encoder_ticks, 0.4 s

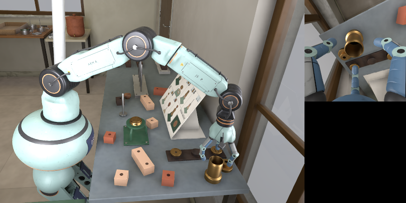R joints 22 50 64 2 60 -150, 580 -248 124, -1 -1 -100, -59 81 0, 90, tips 0 -53 147, 46 26 146, -46 27 146. Torso joints 293. Base. Camera 236 -897 728, 11 87 -48, 99 -11 4
2303,2616,2777,2073,2731,344,90,0,-53,147,46,26,146,-46,27,146,293,0,0,2048

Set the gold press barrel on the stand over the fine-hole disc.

2295,2639,2770,2072,2713,354,67,0,-41,147,35,20,146,-35,21,146,292,0,0,2048
